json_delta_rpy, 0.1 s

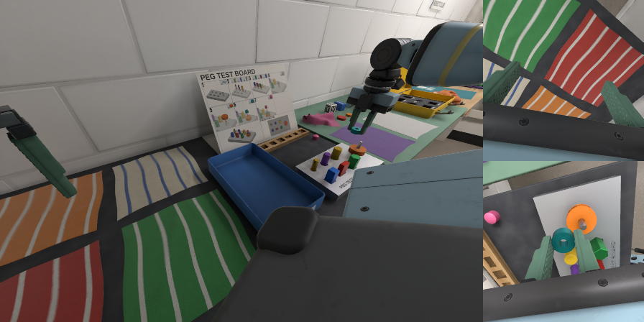R 179 -707 122, 2 -1 -100, -94 35 -2, 28. L 432 -2 239, 0 0 -100, 0 100 0, 110. Base. Head -54 37. Camera 198 -71 371, 46 -65 -60, -81 -58 0

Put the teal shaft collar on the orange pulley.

{"right": {"position": {"x": -7.1, "y": 3.2, "z": -2.0}, "grip": 0.01}}
